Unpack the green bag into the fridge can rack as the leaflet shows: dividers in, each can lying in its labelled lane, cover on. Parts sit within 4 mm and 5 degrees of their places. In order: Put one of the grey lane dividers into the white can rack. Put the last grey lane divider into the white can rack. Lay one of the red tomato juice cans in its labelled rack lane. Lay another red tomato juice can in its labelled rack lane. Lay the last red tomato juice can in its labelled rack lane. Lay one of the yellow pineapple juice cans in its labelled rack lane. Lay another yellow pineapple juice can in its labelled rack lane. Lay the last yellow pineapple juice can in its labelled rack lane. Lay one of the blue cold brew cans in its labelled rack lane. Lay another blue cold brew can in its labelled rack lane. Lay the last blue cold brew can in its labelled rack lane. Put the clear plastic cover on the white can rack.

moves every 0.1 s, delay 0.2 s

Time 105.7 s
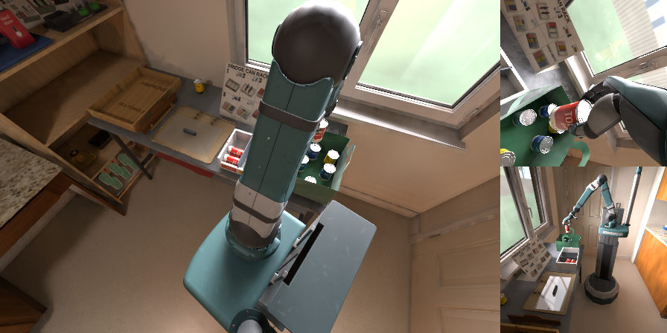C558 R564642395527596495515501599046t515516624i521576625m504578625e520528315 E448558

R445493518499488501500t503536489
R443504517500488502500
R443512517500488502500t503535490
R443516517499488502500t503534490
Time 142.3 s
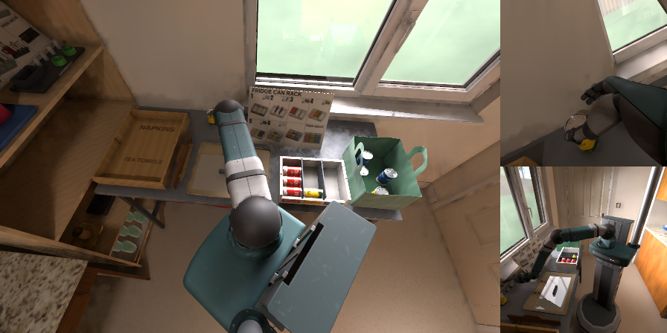C558 R449699472427540555560500580070t515504625i521589626m504589625e483610370 E448558

R501501501
R501501500
hold
hold
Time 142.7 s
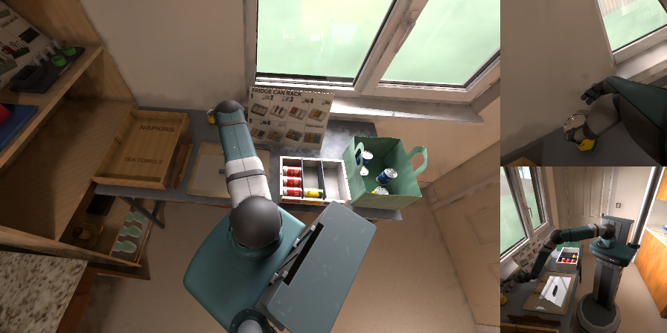C558 R449700473427541555560500580070t515504625i521589626m504589625e483610370 E448558

hold
R497508502t500501500i500499500m500499500
R494517503500499500500t500508500i500495500m500497500
R492523504t500504500i500497500m500498500
R492525505500499500500t501518499i499488500m500493499
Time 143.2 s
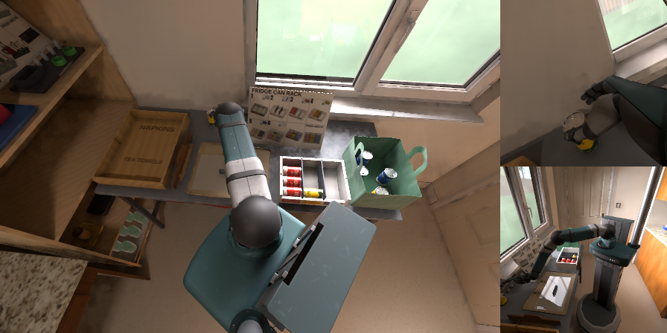C558 R448702473427541554560500580069t515505625i521589626m504589625e483612370 E448558

R493525506t500498500i500501500m500499500
R493524506500499500500t500502500i500496500m500495500
R494522505t499497500i500495500m500489501
R495519504t500499500m500491500
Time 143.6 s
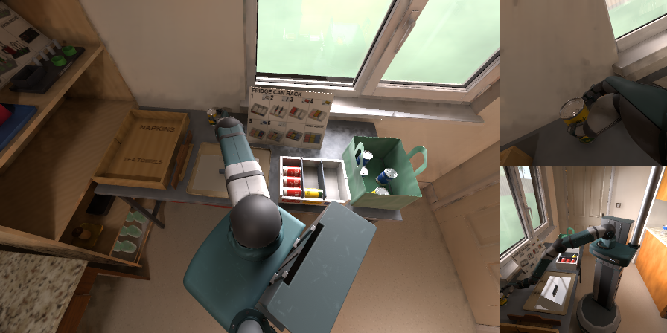C558 R444713475426541553558500581055t516514625i521582626m504584625e483626367 E448558

R498511502t501514498i500492499m500498499
Rt502530494i500486497m500497498
Rt503541488i499480495m500493497
Rt502537489i499478494m500490497
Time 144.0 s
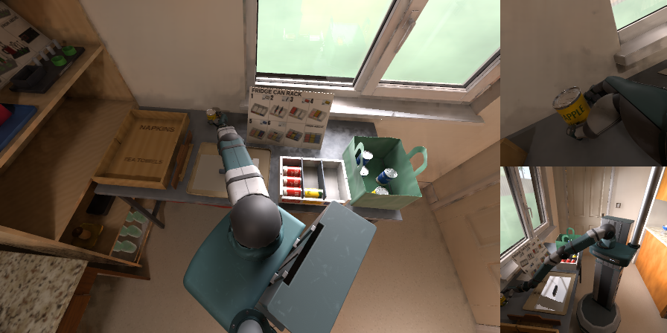C558 R442719477425541553558500582050t516513625i521577626m504578625e483640363 E448558

R500498500t503538488i499473493m500485496
R500490500
R502481498500500499500
R509475489498499494500t503538488m501485497
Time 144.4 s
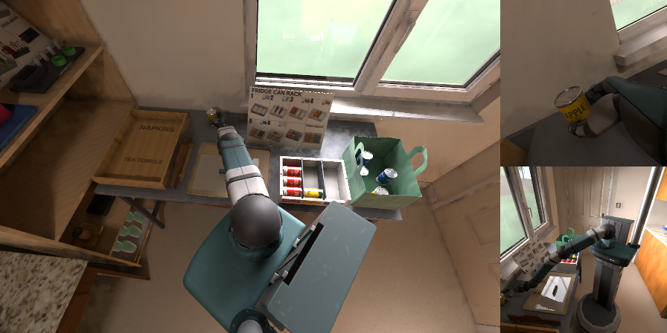C558 R443719476425541553558500582047t515517624i521579625m504579625e483640363 E448558

R517474478495498489500
R523473469494497486500
R527473463492496484500t503537489i499474494m501486497
R529474462491496483500
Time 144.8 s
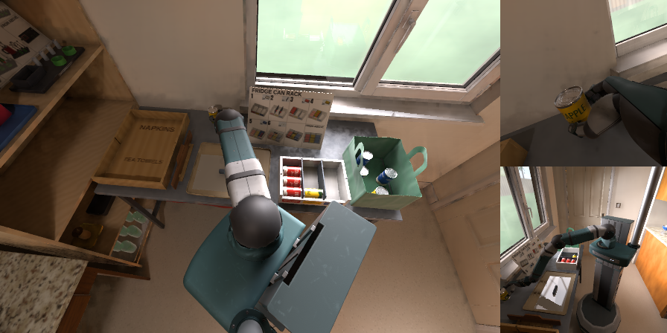C558 R449709470430551550556497583047t515517624i521578625m504579625e483618369 E448558

R529476462491495483500t504535490i499476495m500487497
R530478463491495483500t504534490
R532479464491494484500i499477495
R534481465491494484500t503533491
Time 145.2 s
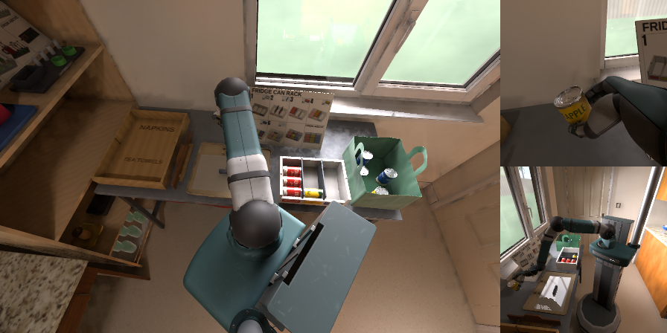C558 R462699454442572539550494586047t515516624i521578625m504579625e487590369 E448558

R535483465491494485500m501488497
R537486466491494485500
R539488467491494486500
R541490468491495487500
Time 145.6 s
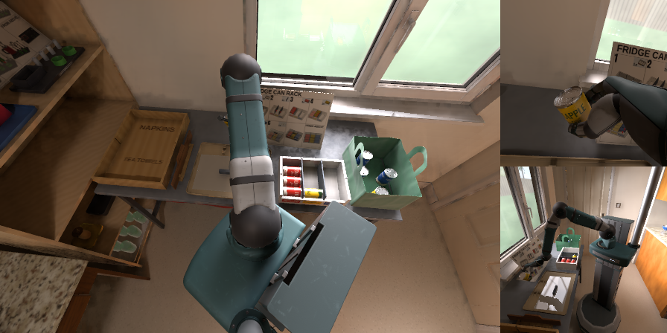C558 R478692438458587525542494591047t515516624i521578626m504579625e494571363 E448558

R542491469491495488500
R543492469491495488500
R544492470491495489500
R544492470491495489500t503532491i499478495
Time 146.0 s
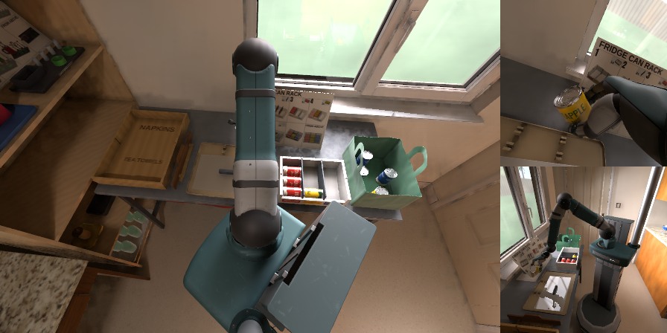C558 R496689425474596512534498594047t515516624i521578626m504579625e502559357 E448558

R544492470491495490500
R545491470491495491500
R545491470491495491500
R545491470491495492500
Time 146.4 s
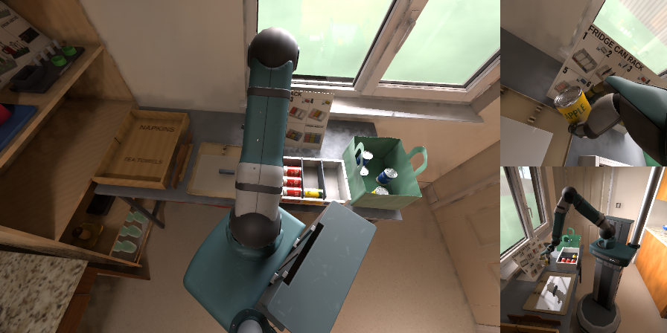C558 R515685411489599498527505596047t515516624i521578625m504579625e511552351 E448558

R546492469491495492500t503533491i500477495
R546493469492495492500
R546495469492495493500
R547498470491494493500
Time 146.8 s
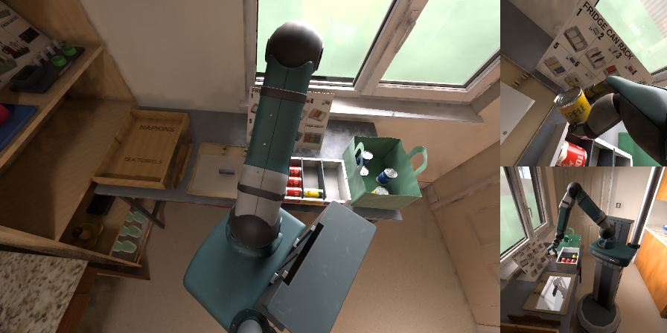C558 R534682398501599486522513597047t515516624i521578626m504579625e519546344 E448558

R548502470491493493500
R547506470491491493500
R546509469492491493500
R545513470492490493500
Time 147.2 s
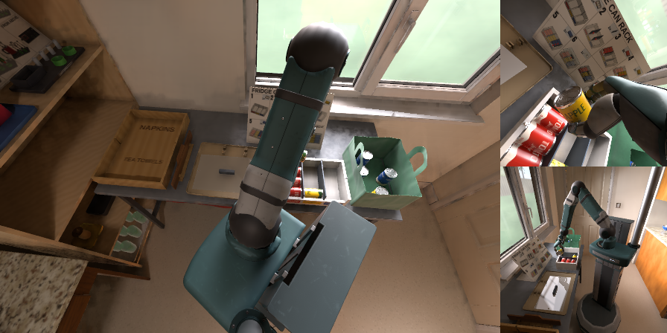C558 R553682386513596475514523596047t515516624i522578626m505579625e528544338 E448558

R543516472492490494500
R532520479494492496500
R518521488497496498500
R508514494499498499500
